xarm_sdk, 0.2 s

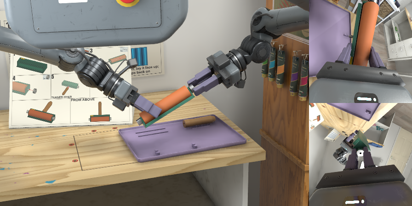R 355 -217 1034, -25 87 -43, -77 -44 -45, 21. L 328 -101 973, -21 -81 -55, -90 -6 43, 52. Base. Camera -947 -81 1444, 94 -1 -33, -3 -100 -4
right.set_servo_cartesian([354.9, -216.5, 1033.6, -133.3, 51.4, -20.6])
right.set_gripper_position(189)
left.set_servo_cartesian([327.8, -100.5, 972.6, 142.1, -46.2, -57.1])
left.set_gripper_position(467)
base.move(0.0, 0.0, 0.0)

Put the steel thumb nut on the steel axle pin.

right.set_servo_cartesian([354.5, -213.7, 1033.6, -179.5, 64.7, -73.3])
right.set_gripper_position(132)
left.set_servo_cartesian([328.8, -101.0, 973.2, 151.8, -47.6, -61.2])
left.set_gripper_position(110)
base.move(0.1, 0.0, 0.0)
